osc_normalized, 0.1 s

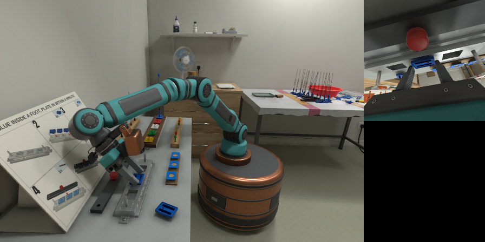R 584 778 40, -64 2 -77, -5 -100 1, 52. Base. Camera 445 1354 434, -1 -94 -33, -100 0 1

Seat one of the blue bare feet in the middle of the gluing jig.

[0.000, 0.000, 0.000, 0.000, 0.000, 0.000, -0.22, 0.000, 0.000, 0.000]
